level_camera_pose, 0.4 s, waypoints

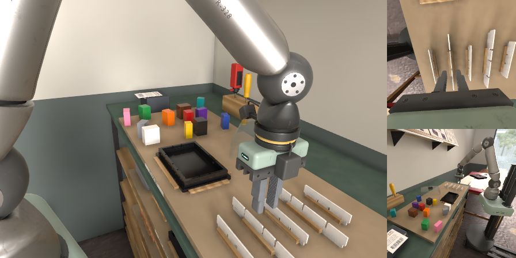R 133 300 374, 0 100 0, 90 0 43, 22. Base. Camera 401, 1 39 92, 100 -1 0
R533575344500600500590500543022 B500500500

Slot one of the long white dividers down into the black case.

R533588344500600500590500543022
